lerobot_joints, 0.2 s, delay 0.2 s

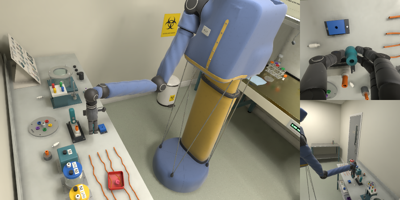R joints 24 -6 5 80 -26 -104 -51, 841 -164 73, 1 2 -100, 27 96 3, 25, tips 0 -24 176, 15 24 177, -15 24 178. Torso joints 927. Base. Camera 1231 767 1137, -52 -58 -62, -81 57 14
{"j1.pos": 23.7, "j2.pos": -5.8, "j3.pos": 4.9, "j4.pos": 79.9, "j5.pos": -26.2, "j6.pos": -103.8, "j7.pos": -50.7, "grip.pos": 16, "thumb_x.pos": 0.0, "thumb_y.pos": -23.9, "thumb_z.pos": 175.7, "index_x.pos": 15.2, "index_y.pos": 23.7, "index_z.pos": 177.3, "middle_x.pos": -15.2, "middle_y.pos": 23.7, "middle_z.pos": 177.7, "t1.pos": 927.0, "forward.pos": 0.0, "left.pos": 0.0, "turn_left.pos": 0.0}

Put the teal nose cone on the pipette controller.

{"j1.pos": 28.8, "j2.pos": -10.1, "j3.pos": 13.9, "j4.pos": 78.8, "j5.pos": -42.7, "j6.pos": -111.4, "j7.pos": -81.2, "grip.pos": 7, "thumb_x.pos": 0.0, "thumb_y.pos": -3.9, "thumb_z.pos": 167.7, "index_x.pos": 15.2, "index_y.pos": 8.1, "index_z.pos": 172.0, "middle_x.pos": -15.2, "middle_y.pos": 7.2, "middle_z.pos": 171.5, "t1.pos": 927.0, "forward.pos": -0.1, "left.pos": -0.1, "turn_left.pos": 0.0}
